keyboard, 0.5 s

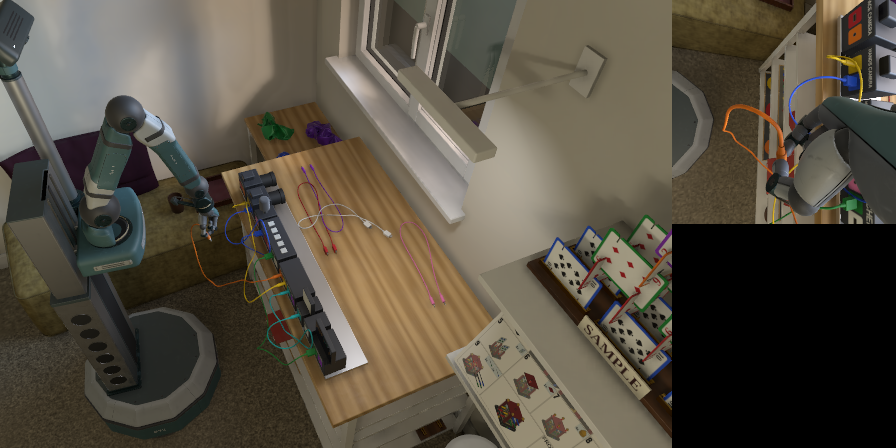R -398 1451 1202, -6 85 -53, 29 52 80, 0, tips 18 36 107, 19 56 109, 6 45 63. Base. Camera 2351, 3 75 66, 100 -4 0

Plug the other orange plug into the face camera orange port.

> a20 r2 w81 i1 q29 l5 x1
